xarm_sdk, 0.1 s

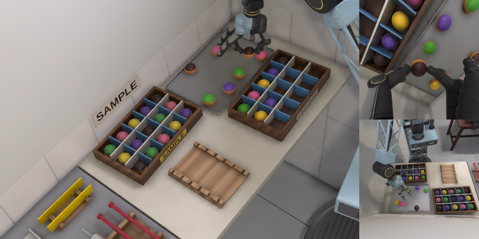R 676 -267 105, 7 3 -100, 91 41 8, 39, tips 0 -33 176, 30 111 168, 0 29 178, -30 110 168. Base. Camera 39 1065 1508, 39 -51 -77, -87 -48 -13
arm.set_servo_cartesian([676.2, -267.1, 104.6, 175.7, 0.0, 114.0])
arm.set_gripper_position(217)
arm.move_thumb(0.0, -32.8, 175.7)
arm.move_index(30.3, 110.7, 167.7)
arm.move_middle(0.0, 29.5, 177.9)
arm.move_ring(-30.3, 110.0, 167.6)
base.move(0.0, 0.0, 0.0)

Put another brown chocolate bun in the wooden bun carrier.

arm.set_servo_cartesian([635.7, -244.6, 114.6, 176.3, 0.1, 117.8])
arm.set_gripper_position(136)
arm.move_thumb(0.0, -30.2, 175.1)
arm.move_index(30.3, 110.6, 167.8)
arm.move_middle(0.0, 26.2, 177.2)
arm.move_ring(-30.3, 110.1, 167.5)
